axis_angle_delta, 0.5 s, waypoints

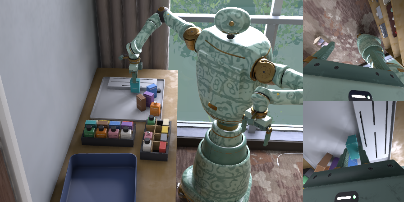R 275 -507 104, -1 0 -100, -75 -67 1, 30. L 284 357 217, 0 0 -100, 0 -100 0, 110. Base. Camera 1517 1092 1352, -53 -62 -57, -76 65 0

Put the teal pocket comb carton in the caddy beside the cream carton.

right position: 1.0 3.4 8.8; rotation: -0.58 0.25 0.78 0.1; gripper: 2.7
left position: 0.0 0.0 0.0; rotation: -0.24 -0.92 -0.32 0.1
base: 0.0 0.0 0.0
